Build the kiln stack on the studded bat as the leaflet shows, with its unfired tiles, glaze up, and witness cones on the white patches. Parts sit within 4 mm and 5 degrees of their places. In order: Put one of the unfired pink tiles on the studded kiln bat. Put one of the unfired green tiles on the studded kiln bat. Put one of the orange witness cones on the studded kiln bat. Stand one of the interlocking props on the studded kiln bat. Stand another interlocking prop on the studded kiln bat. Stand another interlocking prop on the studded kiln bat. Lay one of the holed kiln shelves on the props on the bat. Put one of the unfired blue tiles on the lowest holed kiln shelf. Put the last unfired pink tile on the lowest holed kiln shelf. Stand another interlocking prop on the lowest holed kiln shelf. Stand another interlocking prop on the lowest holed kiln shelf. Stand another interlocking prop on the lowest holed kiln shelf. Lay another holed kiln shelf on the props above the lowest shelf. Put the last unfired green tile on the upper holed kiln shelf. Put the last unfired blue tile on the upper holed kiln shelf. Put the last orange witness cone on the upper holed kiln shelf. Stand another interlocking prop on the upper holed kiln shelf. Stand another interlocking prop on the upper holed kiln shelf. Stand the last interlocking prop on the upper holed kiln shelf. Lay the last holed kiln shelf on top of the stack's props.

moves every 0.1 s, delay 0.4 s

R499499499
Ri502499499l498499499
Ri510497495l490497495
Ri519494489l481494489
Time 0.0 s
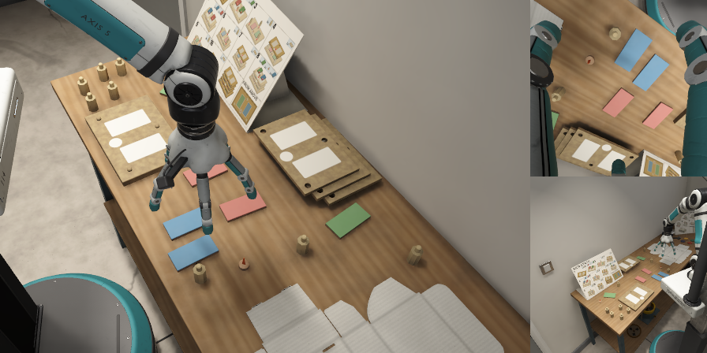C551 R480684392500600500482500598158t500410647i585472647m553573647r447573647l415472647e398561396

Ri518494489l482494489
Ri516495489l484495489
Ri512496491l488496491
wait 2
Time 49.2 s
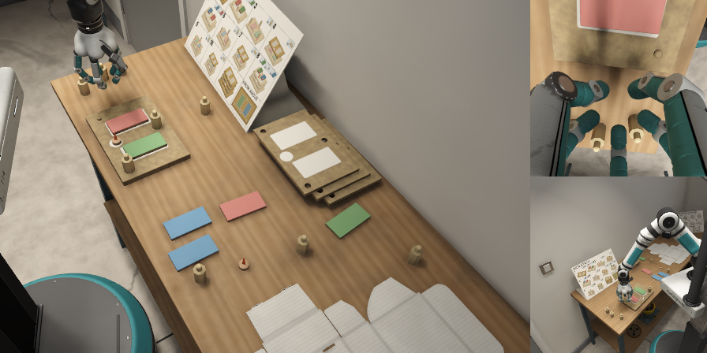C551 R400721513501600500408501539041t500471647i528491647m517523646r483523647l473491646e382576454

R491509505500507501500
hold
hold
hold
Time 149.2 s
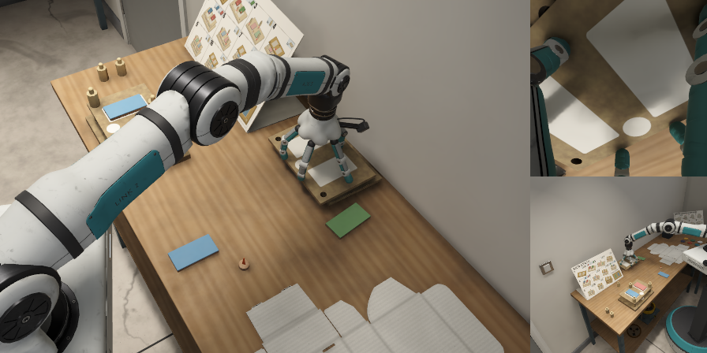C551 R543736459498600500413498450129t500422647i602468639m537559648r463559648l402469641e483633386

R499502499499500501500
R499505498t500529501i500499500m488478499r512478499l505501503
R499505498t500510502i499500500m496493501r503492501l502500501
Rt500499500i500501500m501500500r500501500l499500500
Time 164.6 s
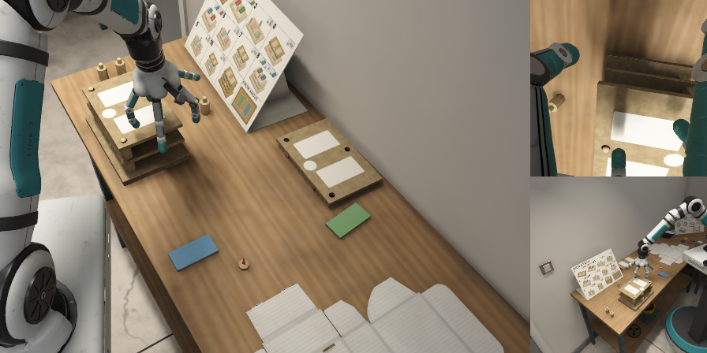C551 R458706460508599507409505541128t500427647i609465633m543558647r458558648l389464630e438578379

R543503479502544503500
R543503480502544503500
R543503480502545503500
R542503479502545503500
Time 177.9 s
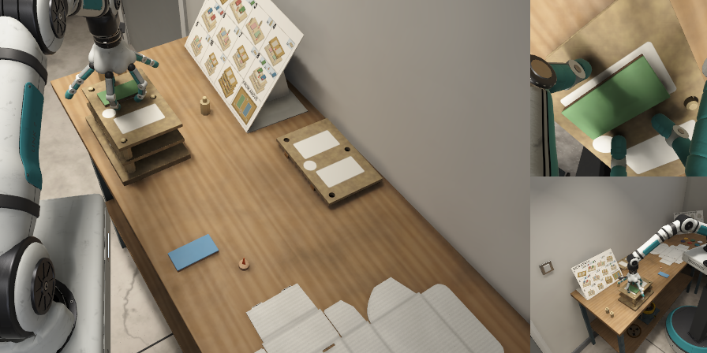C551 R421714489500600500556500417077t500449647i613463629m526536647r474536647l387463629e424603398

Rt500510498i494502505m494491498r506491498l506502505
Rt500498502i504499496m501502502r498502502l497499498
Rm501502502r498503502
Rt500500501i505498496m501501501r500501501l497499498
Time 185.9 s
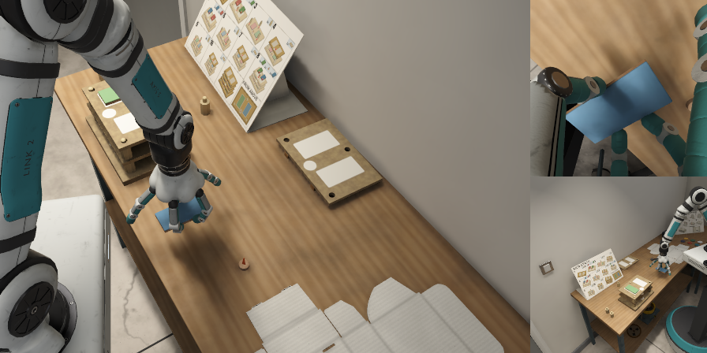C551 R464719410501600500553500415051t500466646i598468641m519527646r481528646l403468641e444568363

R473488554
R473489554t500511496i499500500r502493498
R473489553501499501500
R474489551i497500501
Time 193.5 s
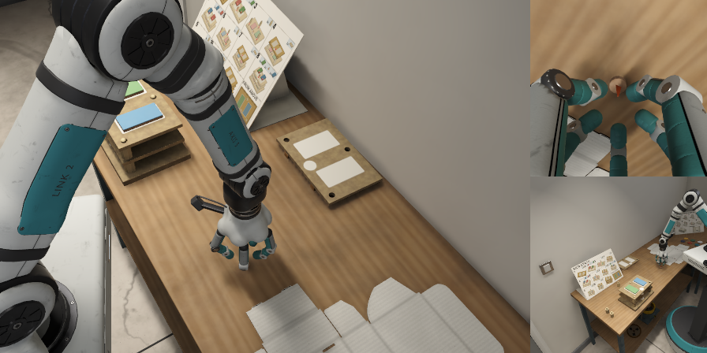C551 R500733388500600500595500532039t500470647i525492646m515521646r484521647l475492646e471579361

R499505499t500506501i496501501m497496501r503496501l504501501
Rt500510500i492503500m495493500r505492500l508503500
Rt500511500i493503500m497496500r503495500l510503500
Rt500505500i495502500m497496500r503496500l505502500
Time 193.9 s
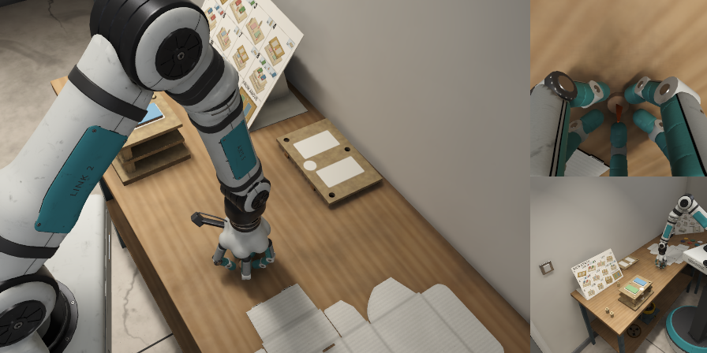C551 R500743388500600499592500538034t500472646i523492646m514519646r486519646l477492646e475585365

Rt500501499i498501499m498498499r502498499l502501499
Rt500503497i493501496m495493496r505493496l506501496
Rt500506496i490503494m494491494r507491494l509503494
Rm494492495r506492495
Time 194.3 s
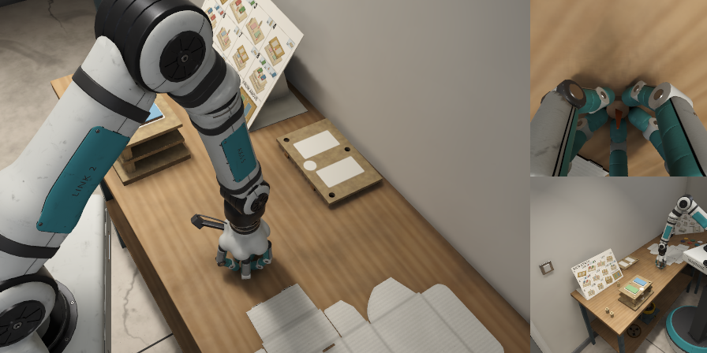C551 R500744388500600500592500538020t500482647i518495647m511515647r489515647l483495647e475585365

Rm495493495
hold
hold
R497492500
R493483503500499500500
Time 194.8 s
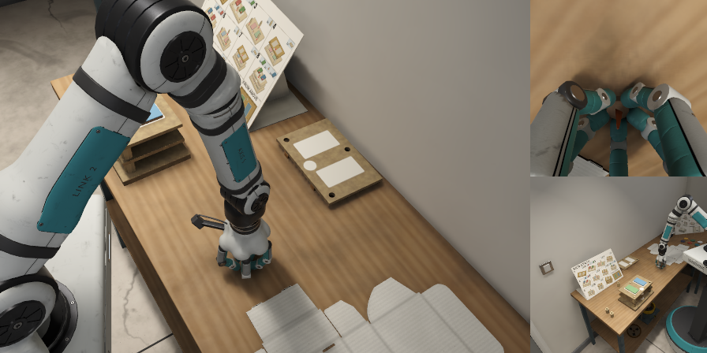C551 R500744388500600500592500538018t500482646i517495646m510513646r490513647l483495646e475585365

R482475512500498500500
R469470520500497500500
R460467527500495500500
R456467530500494501500
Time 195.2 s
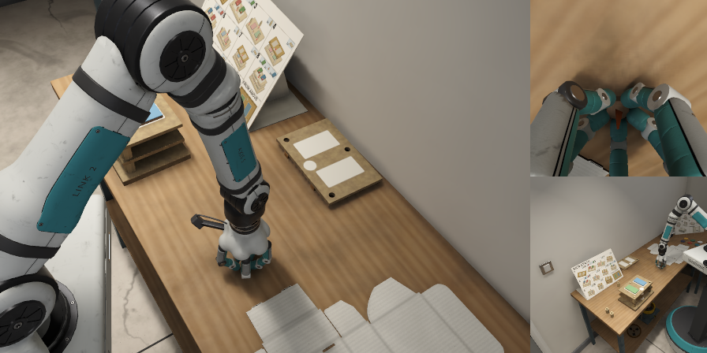C551 R499742388500600500592500538018t500482646i517495646m510513646r490513647l483495646e473583364

R455467531500494501500
R454467531500494501500
R453468532500494501500
R454469532501494501500
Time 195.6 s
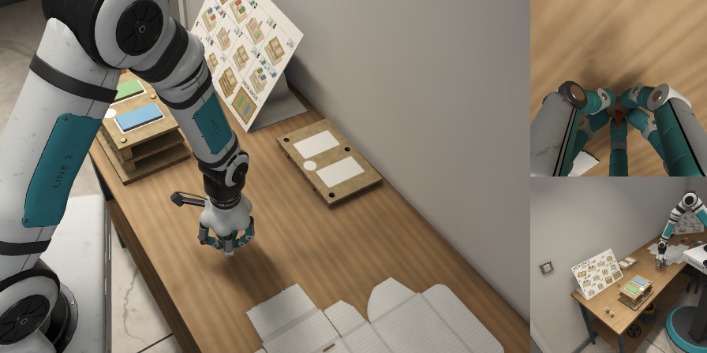C551 R486730398501600499590500544018t500482646i517495646m510513646r490513647l483495646e458573364

R455469531501495500500
R458471529500496500500
R467477523500497501500
R478485515
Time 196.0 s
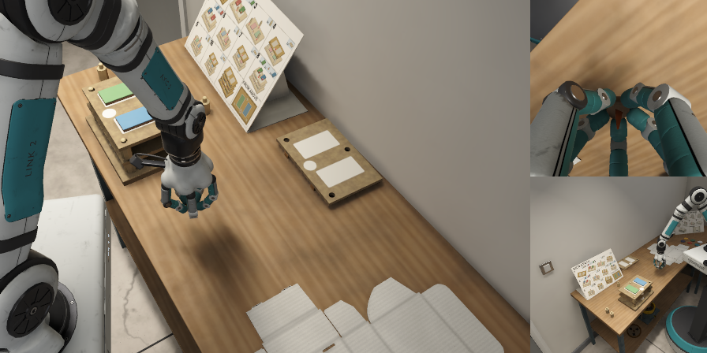C551 R466716412500600499586500552018t500482646i517495646m510513646r490513647l483495646e443567361

R490492507500499501500
Ri491502496m495494496r505492495l509502496
hold
hold
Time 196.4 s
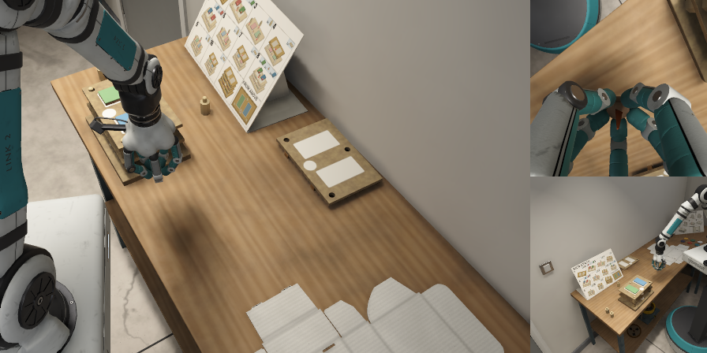C551 R450706423501600499583500556018t500482646i517495646m510513646r490513647l483495646e435564359

hold
hold
B498504500
B496511499
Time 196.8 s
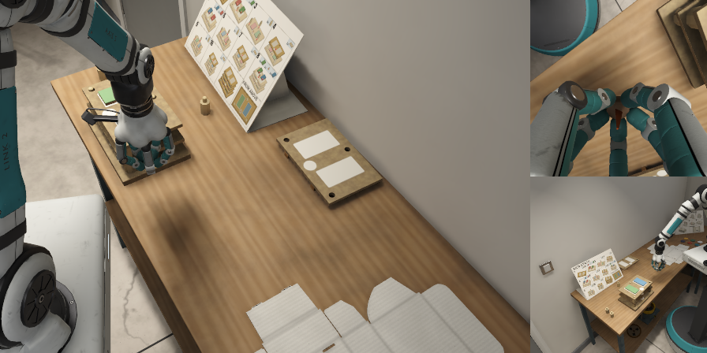C551 R449704424500600499582500557018t500481646i517495647m509513646r490513646l483494647e435564359

B492519498
B489526498
B486532498
B485537497
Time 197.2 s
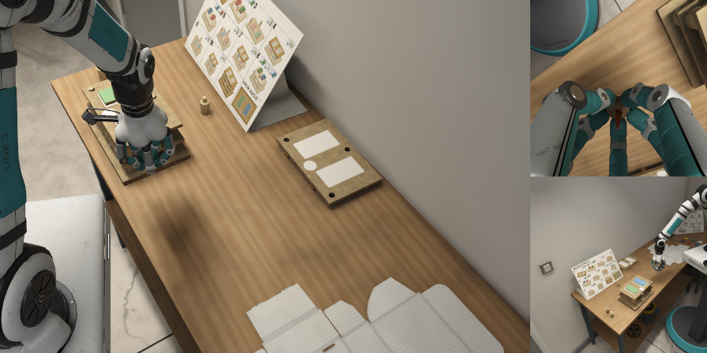C551 R448704425500600499582500557018t500481646i517495647m509513646r490513646l483494647e434564361

B483541497
Ri491502495m496494496 B482544497
B482545497
B483544496
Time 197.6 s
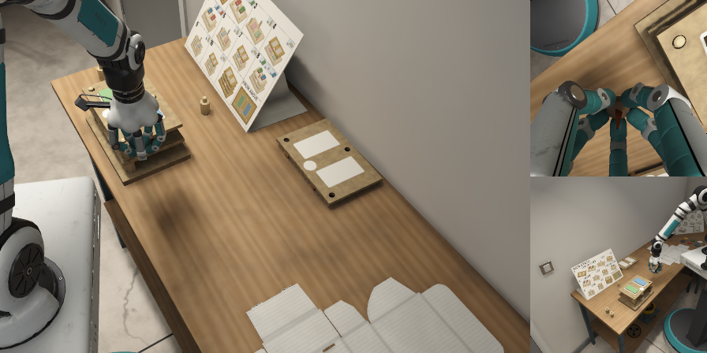C551 R441705437500600499583501556018t500481646i517495647m509513646r490513646l483494647e427565373

B483541496
B484538497
B486534498
B489528498
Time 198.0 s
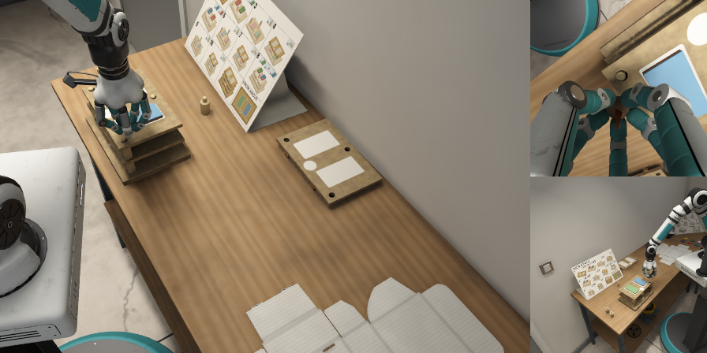C551 R431705454500600499583500555018t500481646i517494646m510513646r490513646l483494647e416564389

B491521498
B494514499
hold
hold
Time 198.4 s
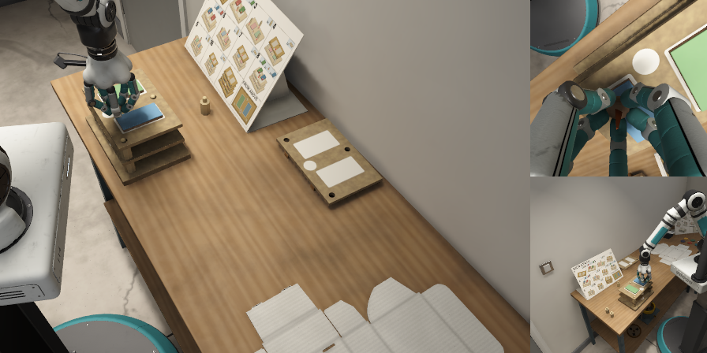C551 R423704467500600499584500555018t500481646i517494646m510513646r490513646l483494647e408564402

Rm497494497r504492495l509503495
hold
hold
hold
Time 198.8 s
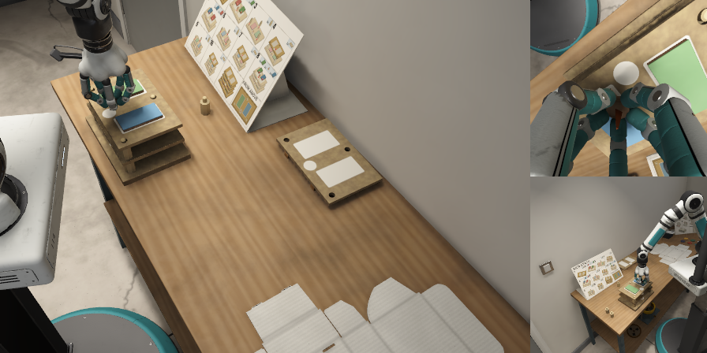C551 R422704470500600499584500554018t500481646i517494646m510513646r490513646l483494647e406564405

hold
hold
R494497502501498500500
R488496505501497500500
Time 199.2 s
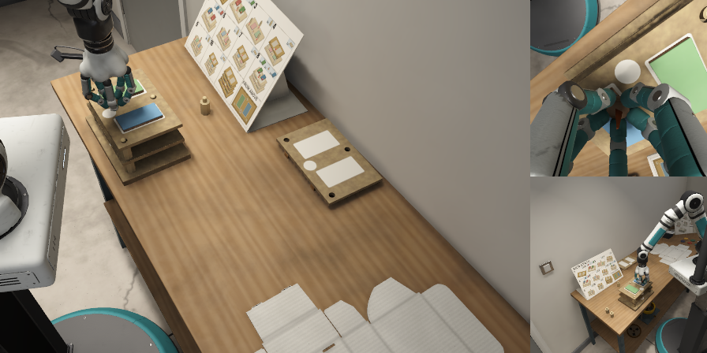C551 R422705470500600499584501554018t500481646i517494646m510513646r490513646l483494646e406564406

R486495506501496500500
R488496504500496500500
R493497502500498500500
hold
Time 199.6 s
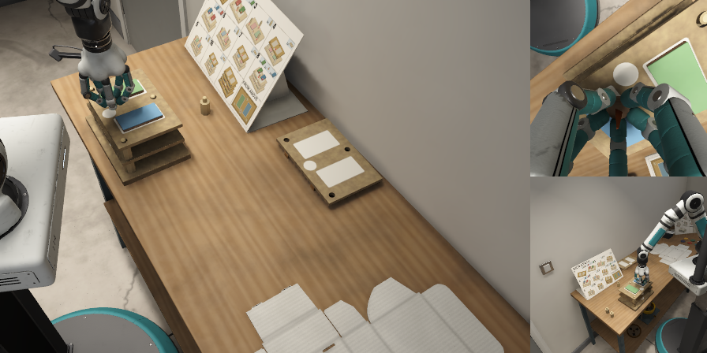C551 R419704471500600500583500556018t500481646i517494646m510513646r490513646l483494646e405564406

hold
hold
hold
R500510498
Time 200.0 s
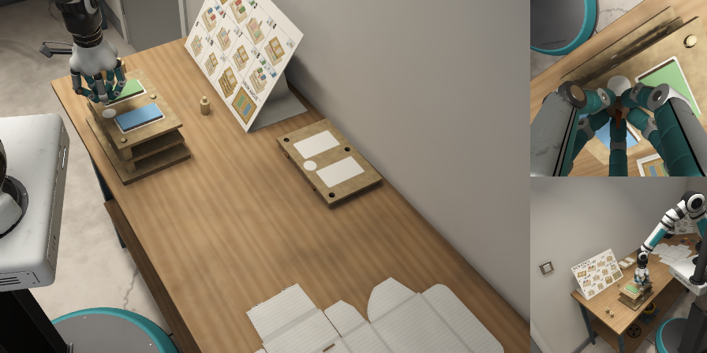C551 R416703473500600500581500559018t500481646i517494646m510513646r490513646l483494646e404564406

R500520498
R500523499
R500520499
R500515499
R500509498t500505498i493502497m497496498r504495497l507502497
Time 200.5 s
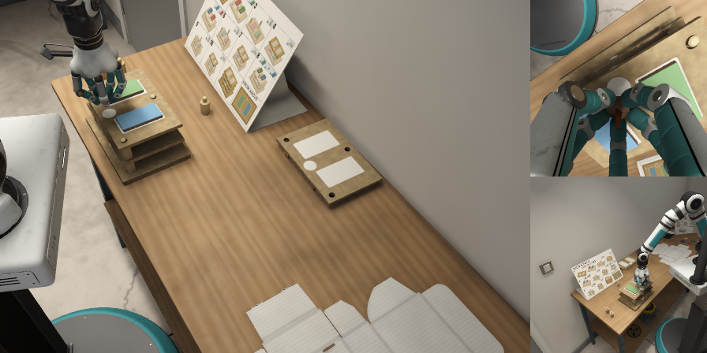C551 R416707473500600500581500559018t500481646i517494646m510513646r490513646l483494646e404566409

Rt500502499i498501499m499499499r501498499l502501499
Rt500499500i501500500m501500500r499500500l499500500
Rr499500500
Rt500499500m501500500r499500500l499500500
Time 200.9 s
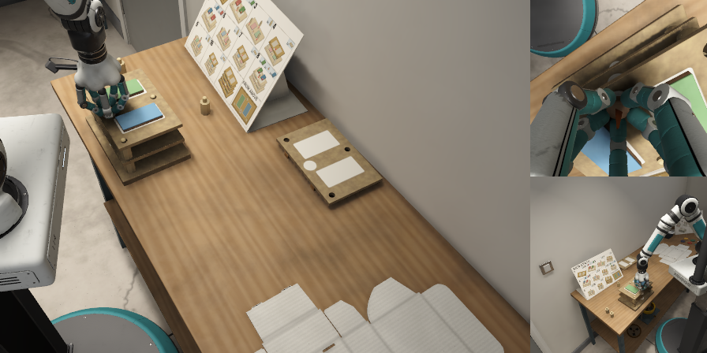C551 R416714473500600500581500559018t500481646i517494646m510513646r490513646l483494646e405569414

Rt500499500i501499500m501501500r499501500l499500500
Rt500497500i503499500m502503500r498503500l497499500
hold
Rt500499500m501503500r498503500
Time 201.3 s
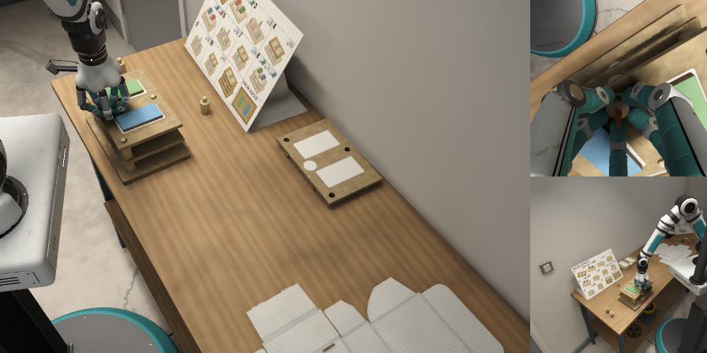C551 R416714473500600500581500559021t500480647i518494647m511514646r489514647l482494647e405569414

Rm501502500
Ri501500500r499502500
Rm501501500
Rt500499500
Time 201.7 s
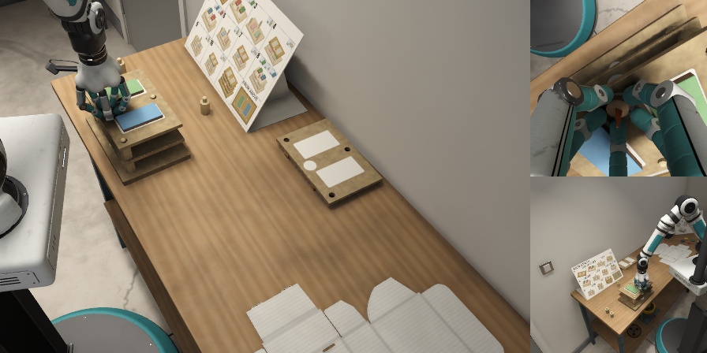C551 R416714473500600500581500559028t500477647i521493647m513517646r487517647l479493647e405569414

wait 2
R500489499
R501478500t500499500i502499500m501502500r499501500l498499500
R503473501t500495500i505498500m503505500r497504500l495498500
R509476504t500494500i506498500r497505500l494498500
R523486514t500496500
R538495524
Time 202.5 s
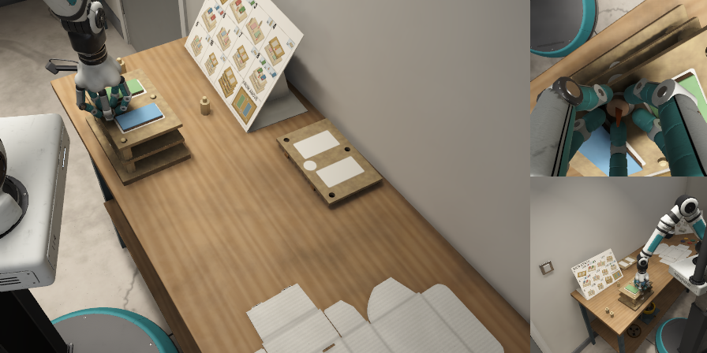C551 R416711473500600500581500559030t500477647i522493647m514518646r486519647l479493647e405567411

R548503530500501500500
R552507532
R553509532500501500500
R553511533
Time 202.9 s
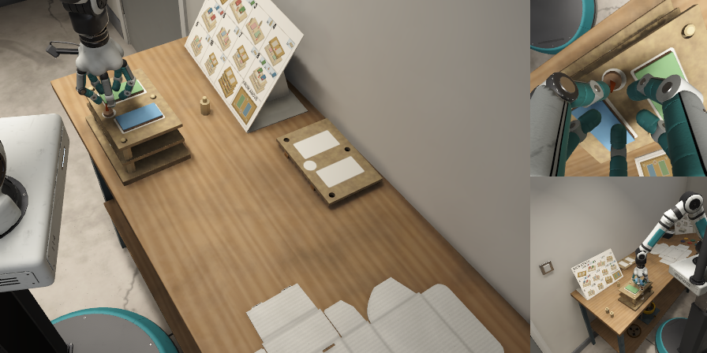C551 R423703477500600500581500559041t500471647i527491647m516523646r483523647l473491647e408567410

R553515533
R551520531501501499500
R545527528
R537532523
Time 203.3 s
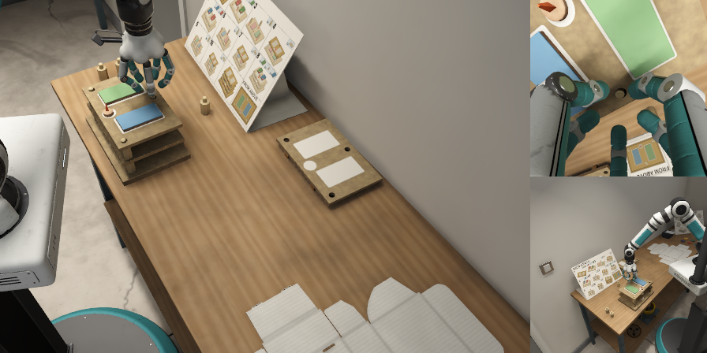C551 R445707491499600500581501558041t500471647i528491647m517523646r483523647l473491647e419578422

R523531515
R510525506
R502513501
hold
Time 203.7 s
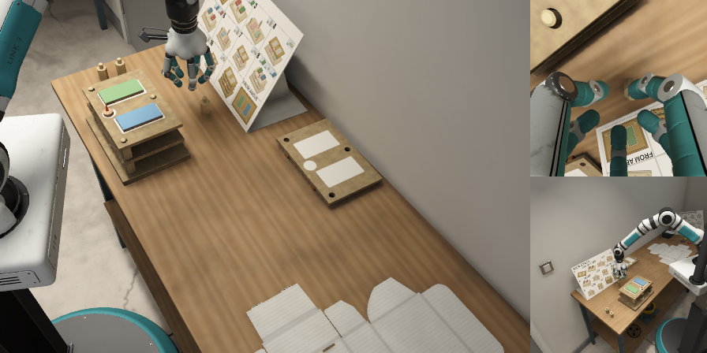C551 R466717505499600500582501557041t500471647i528491647m517523646r483524647l473491647e430595432

hold
hold
hold
hold
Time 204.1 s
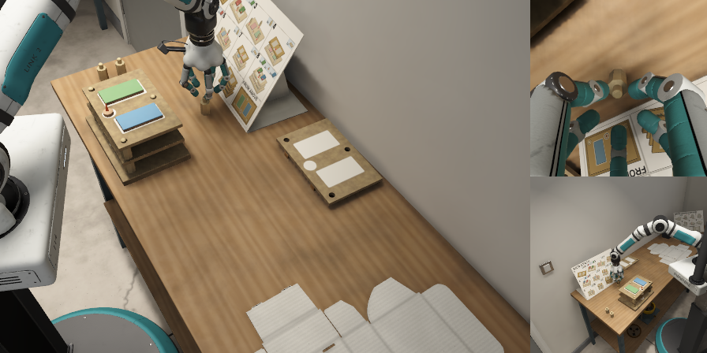C551 R471726508500600500582500557041t500471647i528491647m517523646r483524647l473491647e433601435

hold
R498498499
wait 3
R499510498t500501500i499500500r501499500l502501500
R499521498500501500500t500505498i494502498m497496498r503495498l506502498
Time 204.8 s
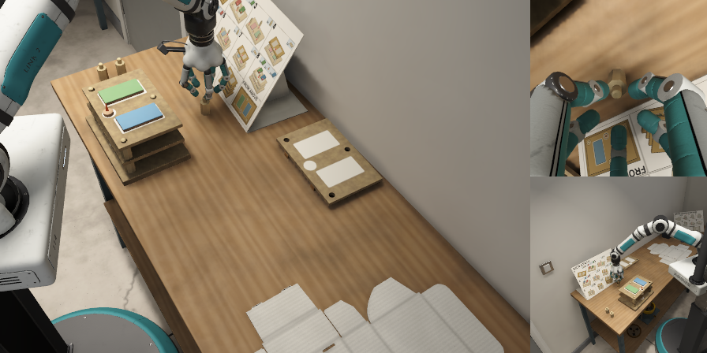C551 R470726508500600500582500557041t500471647i528491647m517523646r483524647l473491647e432601435

R498527497t500502500i499501500m499499500r501499500l502501500
R498525497t500502499i498501499m499498499r501498499l503501499
R498520497t500504499i494502498m496495498r504495498l506502498
R499513498t500502501i498500501m499499501r501499501l502501501
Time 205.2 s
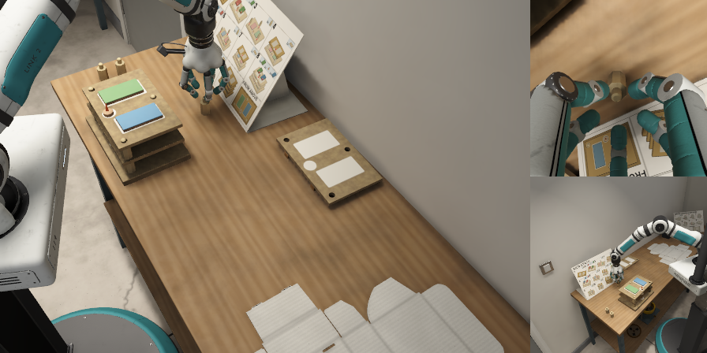C551 R470730508500600500582500557039t500473646i526491646m516522646r484522646l474492647e433604436

R499506499t500504501i496501501m498497501r502497501l504501501
Rt500506501i495502501m497496502r503496501l505502501
Rt500509500i491503500m495493500r505492500l505501500
Rt500505500i495502500m497496500r503496500l505502500
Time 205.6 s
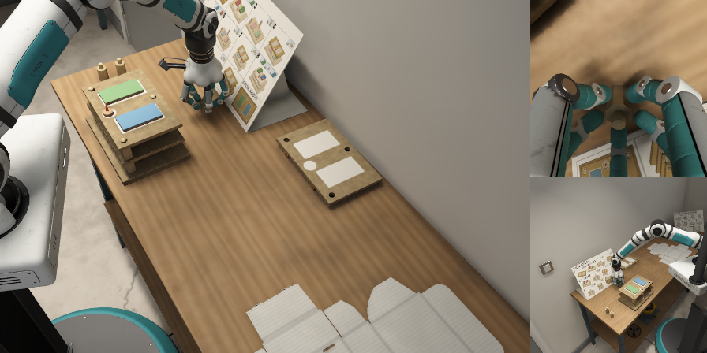C551 R470739507500600500583500557030t500477646i522493645m513519645r487519645l479493645e434609438

Rt500502498i497501498m498497498r502498498l504501498
Rt500506495i492502494m495492494r506493494l510503494
Rt500510494i486504491m491487491r509488491l515504491
Rt500511494i485505491r509487492l516505491
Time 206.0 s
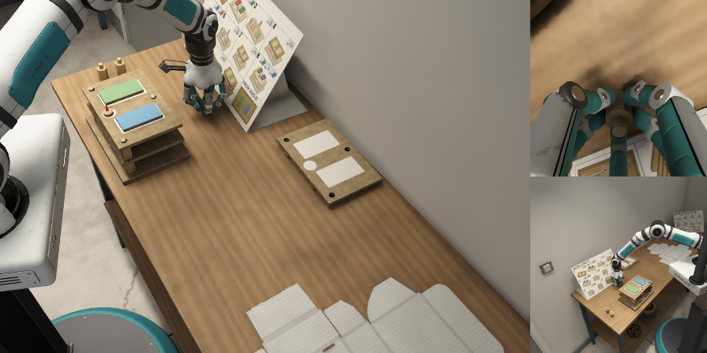C551 R470739507500600500583500556023t500481648i519494648m512517648r488516648l481494648e434609438

hold
Rr508488493
Rl515504492
R499497499
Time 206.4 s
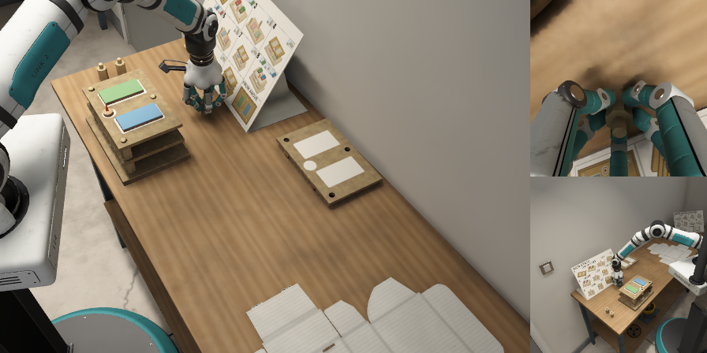C551 R470740507500600500583500556022t500482646i518494646m512516646r489515646l483495646e434610438

R499488499
R498476498
R494459498500498500500
R488447496500497500500
R477442495500497500500
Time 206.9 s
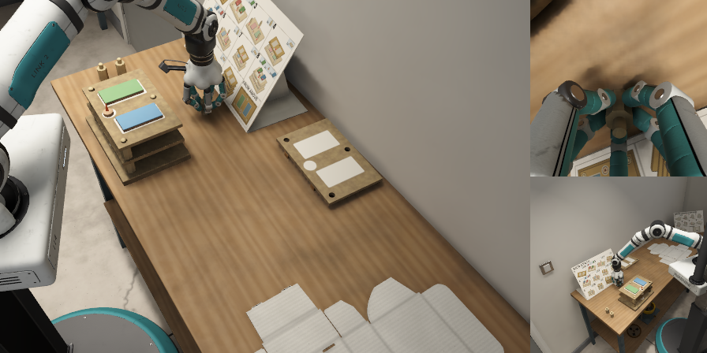C551 R470739507500600500583500556022t500482646i518494646m512516646r489515646l483495646e434608438

R465445492500497500500
R453454490500496500500
R446463489500496500500
R441473487499496500500
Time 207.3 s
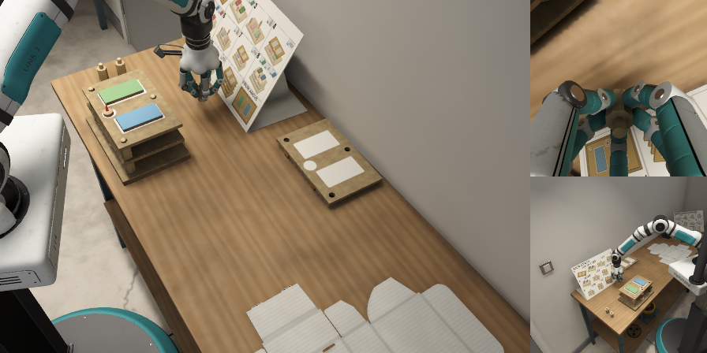C551 R467721506500600501581500559022t500482646i518494646m512516646r489515646l483495646e429594432

R437481487499496501500
R435488486499496501500
R435492486500496500500
R436494486500496500500
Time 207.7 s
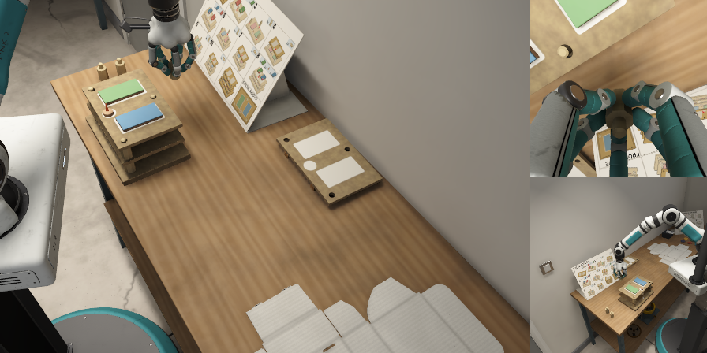C551 R446703502501600501578499563022t500482646i518494646m512516646r489515646l483495646e416578423

R440495488500497501500
R454496490500498501500
R469497493
R485498496
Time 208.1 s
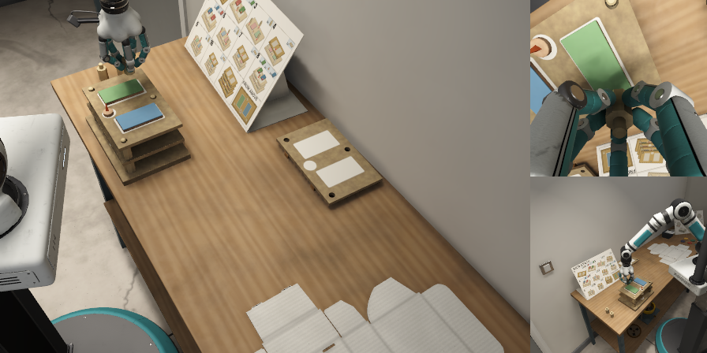C551 R419699497501600500574499568022t500482646i518494646m512516646r489515646l483495646e404571417

hold
hold
hold
R500499499
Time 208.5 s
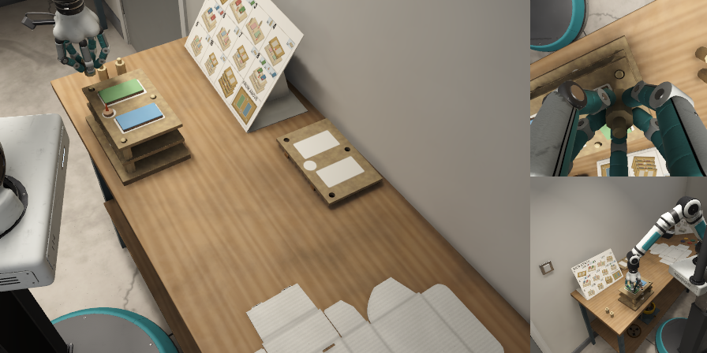C551 R401697493501600501572499569022t500482646i518494646m512516646r489515646l483495646e398569415

hold
hold
R501499499
hold
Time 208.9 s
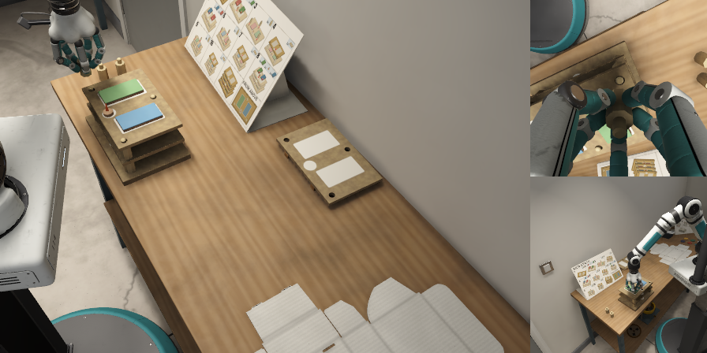C551 R401697493500600500572500569022t500482646i518494646m512516646r489515646l483495646e398569415

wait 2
R500511499
R499522498500501500500
R499525498
R500521499500501500500
R500514499
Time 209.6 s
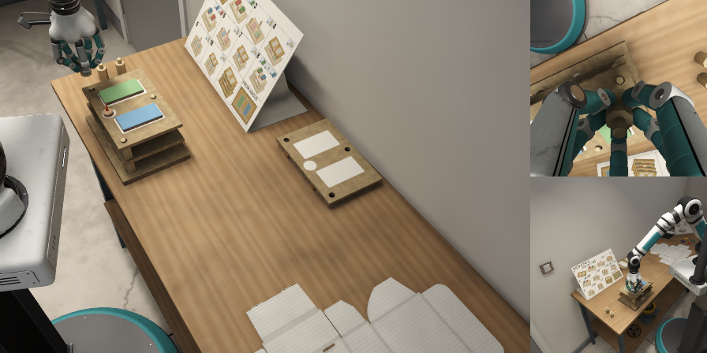C551 R401698493500600501572500569022t500482646i518494646m512516646r489515646l483495646e398570416

R500508499
R500505499
R500505498
hold
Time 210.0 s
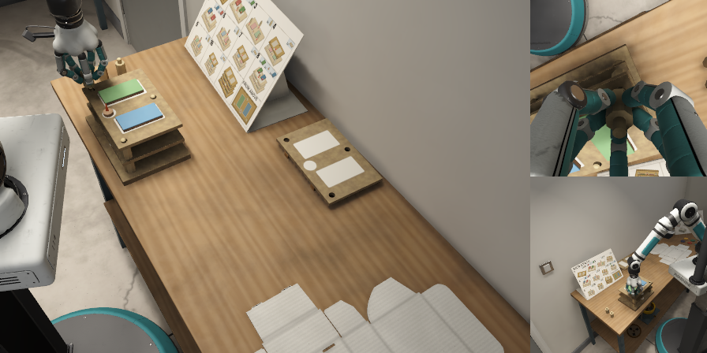C551 R401708493500600500573500568022t500482646i518494646m512516646r489515646l483495646e398573421

hold
R500500499
hold
Rt500507497i489503495m493491494r506490494l512503494
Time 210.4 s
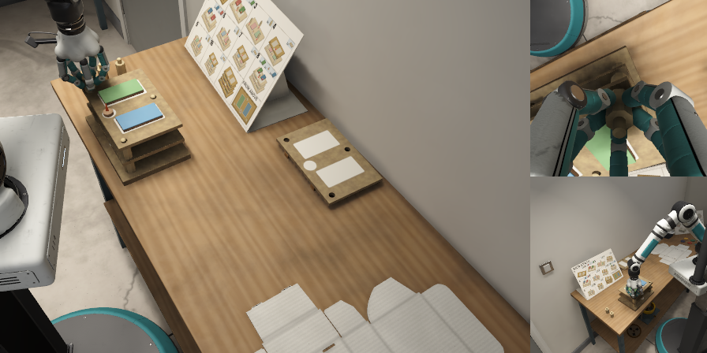C551 R401711493500600500573500568022t500482646i518494646m512516646r489515646l483495646e398574422

R500501499t500502499i496501498m497497498r502497498l504501498
Rt500499500i501500500m500501500r500501500l499500500
Rr500501500
Rt500499500i501500500m501501500r500501500
Rr499501500l499500500
Rt500497500i503499500m502502500r498502500l497499500
Rt500494500i506498500m504505500r496505500l492497500
R500498499m503504500r497504500l494498500
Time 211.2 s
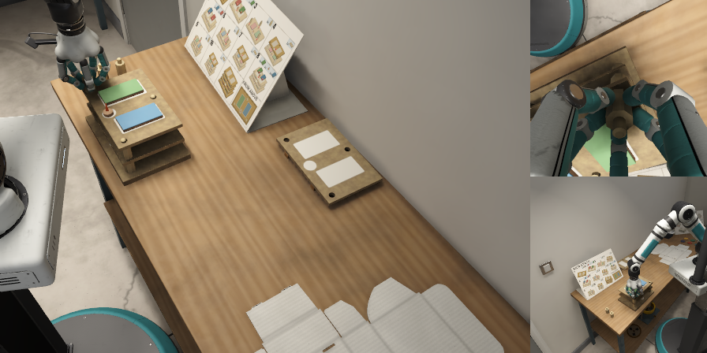C551 R401711493500600500573500568025t500480646i520494646m512517647r488517646l481494647e398574422

R500489499t500496500i503499500l496498500
R500478499
R500470500t500497500i502499500m501502500r498502500l498499500
R501468503500499500500
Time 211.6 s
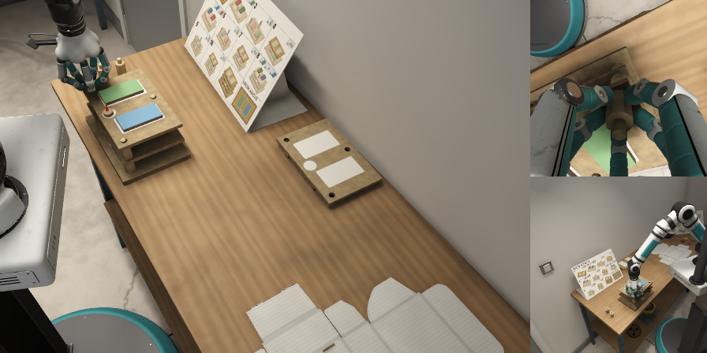C551 R401711493500600500573500568033t500476646i524493646m515520647r486520646l477493647e398574422

R502477514500497500500
R503491527499494500500
R504506541499491500500
R506516550500488500500
